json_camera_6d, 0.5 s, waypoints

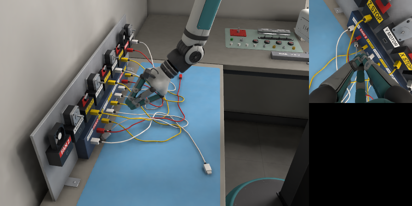R -73 -2 961, -74 64 23, -5 -38 92, 0, tips 0 -6 150, 9 -1 151, 6 9 152, -3 5 150, -11 -3 152. Camera 688, -1 -81 -59
{"arm": {"position": [-0.073, -0.002, 0.961], "rotation": [-0.676, -0.668, -0.310, -0.046, -0.382, 0.923], "gripper": 0.000, "thumb": [0.000, -0.006, 0.150], "index": [0.009, -0.001, 0.151], "middle": [0.006, 0.009, 0.152], "ring": [-0.003, 0.005, 0.150], "little": [-0.011, -0.003, 0.152]}}

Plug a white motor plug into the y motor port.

{"arm": {"position": [-0.065, -0.002, 0.955], "rotation": [-0.677, -0.668, -0.310, -0.047, -0.382, 0.923], "gripper": 0.000, "thumb": [0.000, -0.003, 0.145], "index": [0.002, 0.001, 0.148], "middle": [0.002, 0.000, 0.148], "ring": [-0.001, 0.000, 0.148], "little": [-0.003, 0.000, 0.148]}}
